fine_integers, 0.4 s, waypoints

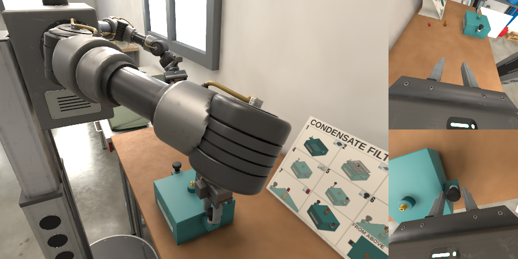R 321 -393 931, 0 0 -100, 3 -100 0, 40. L 487 240 1035, -2 -85 -53, -100 1 1, 40. Base. Camera 81 -813 1454, 36 80 -48, 91 -41 0
32123,-39304,93146,-31376,-445,37,3992,48744,23988,103521,15958,-16106,8752,4004,0,0,0

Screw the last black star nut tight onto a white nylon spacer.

32132,-39337,93141,-28236,-13762,-8,3992,48749,24002,103508,15960,-16103,8750,4004,1,0,2
